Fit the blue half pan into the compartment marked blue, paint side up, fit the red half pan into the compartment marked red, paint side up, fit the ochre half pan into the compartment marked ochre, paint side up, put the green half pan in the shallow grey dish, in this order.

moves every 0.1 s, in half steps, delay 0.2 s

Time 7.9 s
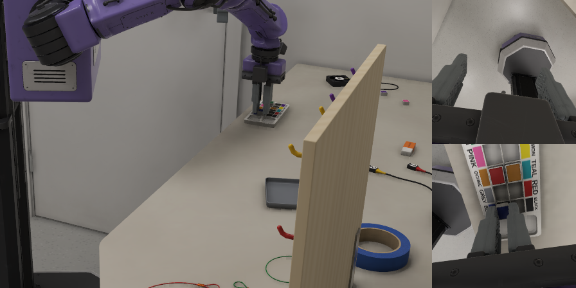C522 R537643654500600500595500468015e498555588 L510600715500600500510500401094e441514679

R502496501
R501496503
hold
hold
hold
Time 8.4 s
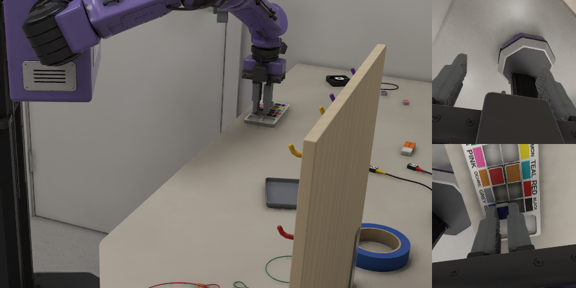C522 R537643654500600500595500468015e498554588 L510600715500600500510500401094e441514679

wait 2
R500504500
R500508500
R498510499
R500510500
R500500500
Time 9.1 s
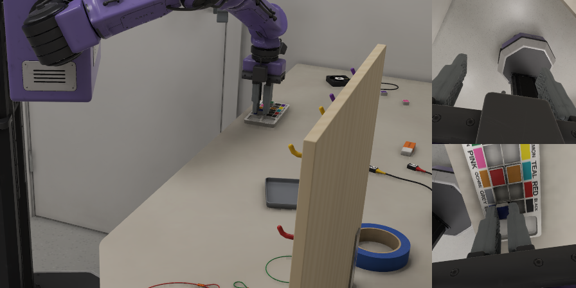C522 R537643654500600500595500468015e498555588 L510600715500600500510500401094e441514679

hold
hold
hold
hold
hold
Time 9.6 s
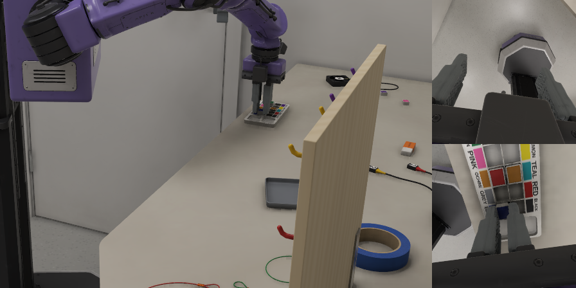C522 R537643654500600500595500468015e498555588 L510600715500600500510500401094e441514679

R501498498500502500500
R502496496
hold
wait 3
R500502500
